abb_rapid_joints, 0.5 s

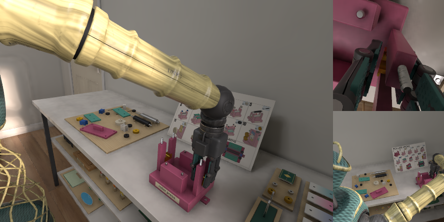R joints 113 43 39 70 -60 -66 -18, 889 -489 86, 1 0 -100, 51 -86 0, 30. Torso joints 617. Base. Camera 634 -856 442, 30 89 -35, 95 -29 7
MoveAbsJ [113.5,42.7,39.2,69.9,-59.6,-65.6,-17.7], vmax, fine, tool0;
g_MoveTo 29.9;
Set_torso [616.8];
Set_base [0.0,0.0,0.0];

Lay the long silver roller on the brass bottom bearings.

MoveAbsJ [118.2,42.9,39.8,70.2,-59.0,-70.7,-17.4], vmax, fine, tool0;
Set_base [0.2,0.0,0.0];
